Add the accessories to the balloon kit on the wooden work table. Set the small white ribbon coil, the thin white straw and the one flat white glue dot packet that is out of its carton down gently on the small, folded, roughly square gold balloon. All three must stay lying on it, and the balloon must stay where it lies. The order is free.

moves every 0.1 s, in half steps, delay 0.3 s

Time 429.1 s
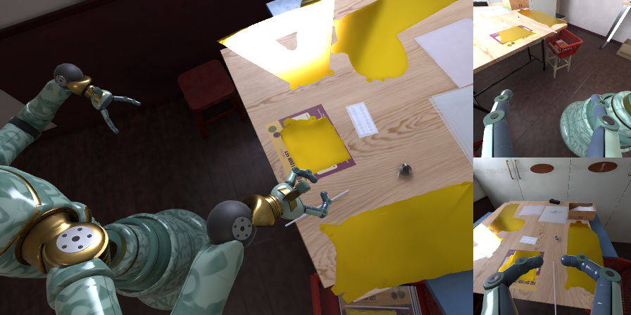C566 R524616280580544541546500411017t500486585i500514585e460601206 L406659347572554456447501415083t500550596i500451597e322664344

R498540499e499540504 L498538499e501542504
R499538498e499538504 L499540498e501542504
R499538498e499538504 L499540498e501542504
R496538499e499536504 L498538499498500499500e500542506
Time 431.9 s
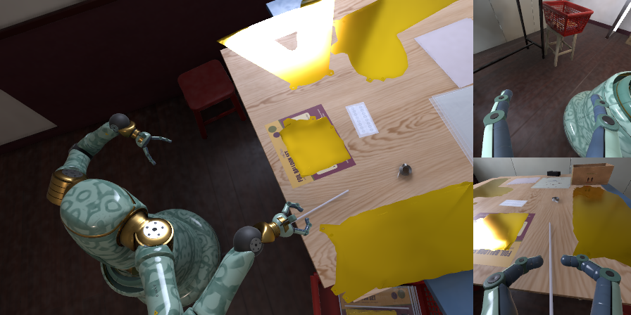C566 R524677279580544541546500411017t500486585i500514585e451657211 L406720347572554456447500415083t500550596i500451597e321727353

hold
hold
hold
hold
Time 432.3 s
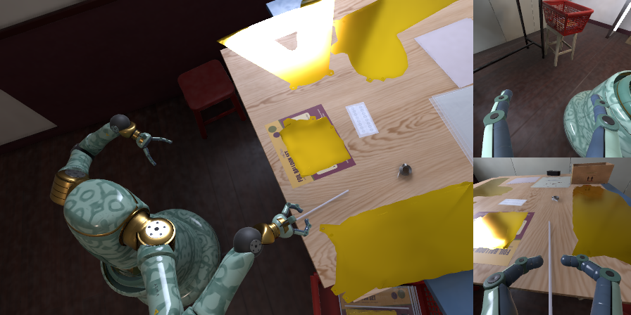C566 R524677279580543541546500411017t500486585i500514585e451658211 L406720347572554456447501415083t500550596i500451597e321727353

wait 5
R498516501
R496534505
R498546508
R498548506501500498500
R497544503
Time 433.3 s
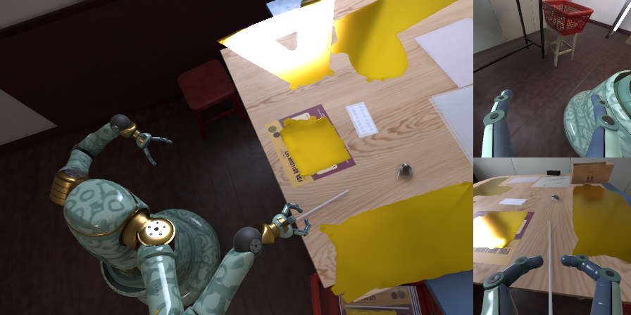C566 R524680280580544541546500411017t500486585i500514585e452659211 L406720347572554455447500415083t500550596i500451597e321727353

R497536503
R498526501500498500500
R498518499
hold
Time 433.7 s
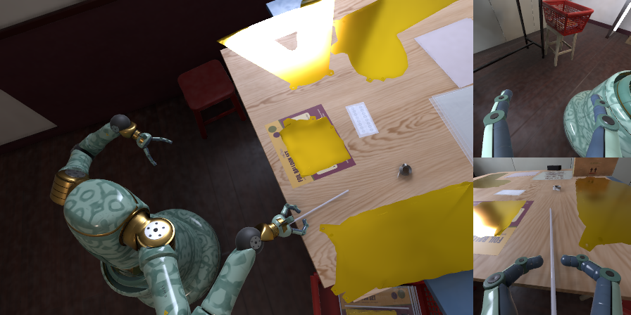C566 R524690281580543542546500411017t500486585i500514585e455665210 L406720347572554455447500415083t500550596i500451597e321727353

R498502499
hold
hold
Rt500505500i500495500
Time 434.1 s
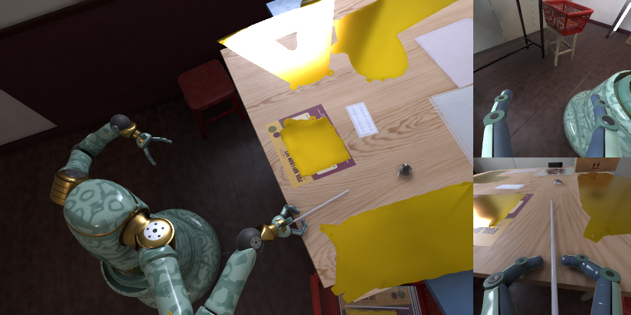C566 R524693281580543542547500412016t500486585i500514585e456666210 L406720347572554455447500415083t500550596i500451597e321727353

hold
Ri500495500
Rt500504500i500495500
Ri500495500
Rt500498500i500495500
Ri500495500
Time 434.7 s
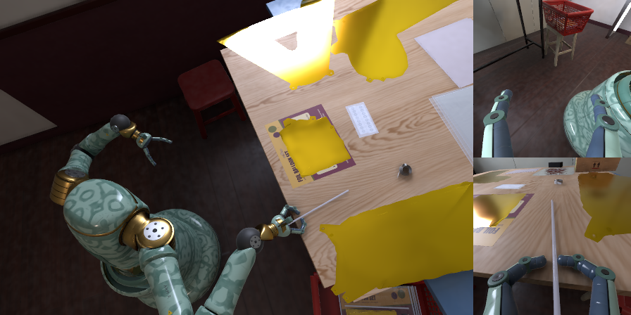C566 R523693281580543542547500412008t500490585i500509585e456666210 L406720347572553455447500415083t500550596i500451597e321727353

Rt500501499i500498499
Rt500505498i500495496
Rt500506498i500495496
R499498498
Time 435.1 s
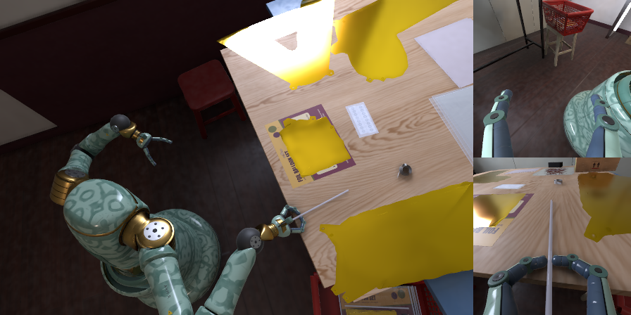C566 R523693281580543542547500412003t500489584i500504585e456666210 L406720347572553455447500415083t500550596i500451597e321727353

R499490498
R501480498
R501472498t500502499i500497498
R499466498
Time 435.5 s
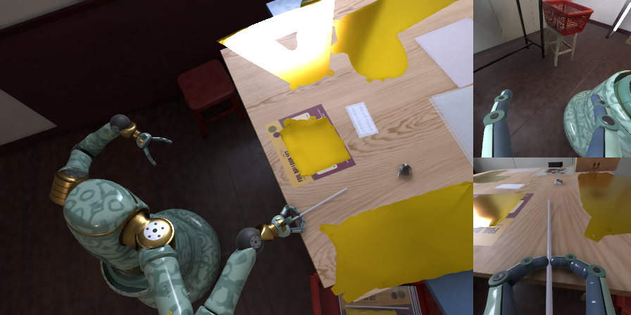C566 R523693281580543542547500412001t500492584i500503584e456666210 L406720347572553455447500415083t500550596i500451597e321727353

R499464498
R498470499
hold
hold
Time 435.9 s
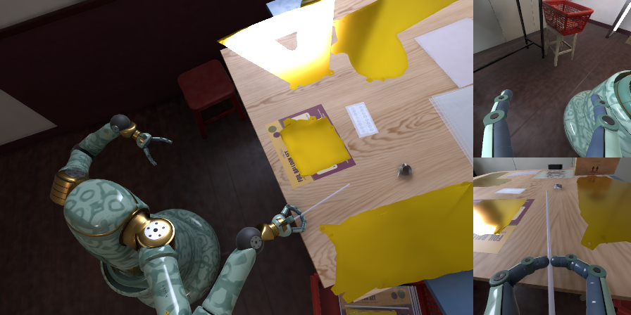C566 R524687281580543542547500412001t500492584i500503584e454662210 L406720347572554455447500415083t500550596i500451597e321727353

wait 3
R499498498
hold
hold
R499498498
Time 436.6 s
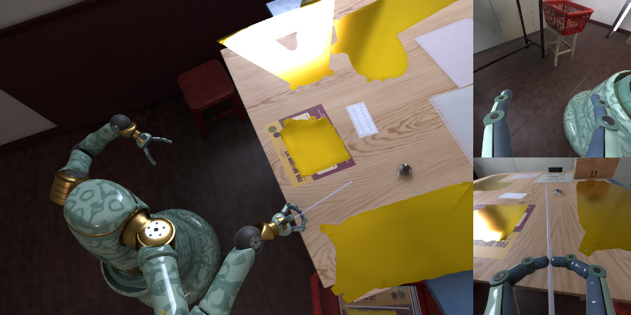C566 R524684281580543542547500412001t500492584i500503584e454661211 L406720347572554455447500415083t500550596i500451597e321727353

hold
R504498499
R525498501499498504500
R551496503496496507500
R580496503495492509500
R601494503493492510500e565498550
R612492503492492512500e580524555
